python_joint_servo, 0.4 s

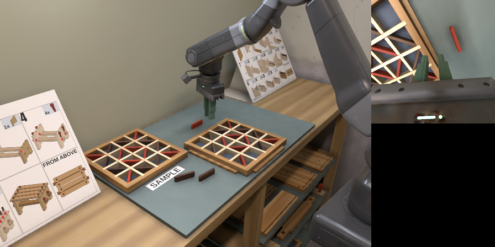R joints -8 46 73 0 61 -66, 630 17 80, -1 0 -100, 96 -27 -1, 18. Torso joints 487. Base. Camera -85 767 575, 66 -59 -46, -67 -74 -1
arm.servo_j([-0.145, 0.803, 1.271, -0.001, 1.073, -1.153])
arm.gripper.move(0.018)
torso.move(0.487)
base.move(0.000, 0.000, 0.000)

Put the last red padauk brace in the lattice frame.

arm.servo_j([-0.141, 0.917, 1.085, 0.000, 1.136, -1.461])
